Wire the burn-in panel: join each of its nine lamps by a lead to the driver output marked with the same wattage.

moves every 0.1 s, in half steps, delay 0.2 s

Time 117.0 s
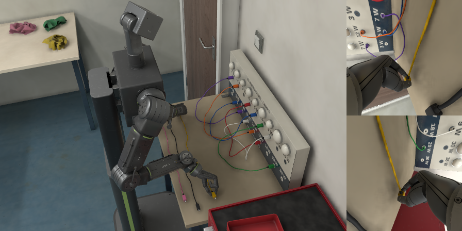C542 R528854511520569431596500528002t512529604i514550605m505537556r492534551l482533546e439800493 L491854647482569570403499476003t513473605i513451605m505463557r492467551l482466545e406800624

R500472516491472505500e508488461 L509472483505530507500
R500478514493478503500m500501498r499501499 L506478487503524507500m500500498r500499499l500499499
R501486508498486502500
L503494496
Rt502513496r500501499l500501499 L502498500500502500500
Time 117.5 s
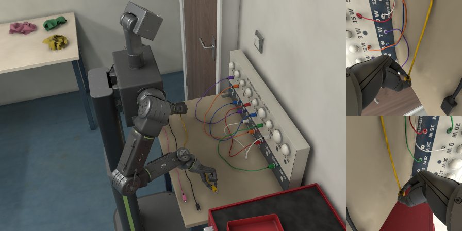C542 R528848514532566432588506546002t513529604i514550605m506537553r492534548l482534544e439798485 L493848644493566575400494496003t513473605i513451605m505463554r492466548l482466543e403797630

Lm500499499r500499499l500499499
hold
R500500502t503516494i502485494r500501500 L502498500t502483494i503516494
R504496517498496502500t504524489i504478489 L510492503502504502500t503475489i505523489r499499500l500500501
R507490535495490503500t504525488i504476488 L523482507502510502500t504473488i505525487
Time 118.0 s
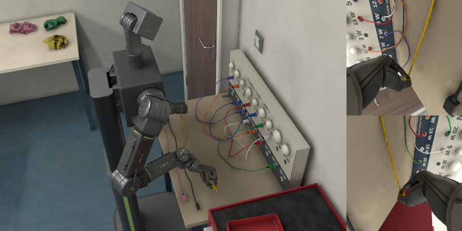C542 R528848515533566433587505548003t513529604i514550605m506538553r492535547l482535543e440797484 L493848644494566575400494498003t513473605i513451605m505462553r492465547l482465542e403797631

R513482563493482503500t503525488 L542468514503518505500i505526487e524506542
R520476586493476503500r500501499 L558454518503524507500t503474488r500499499e536508556
R523470606493470505500 L575442525505532509500e552508572
R527466619491464507500 L585434528505536509500e563506580
R528464625491462507500 L593428530506540511500
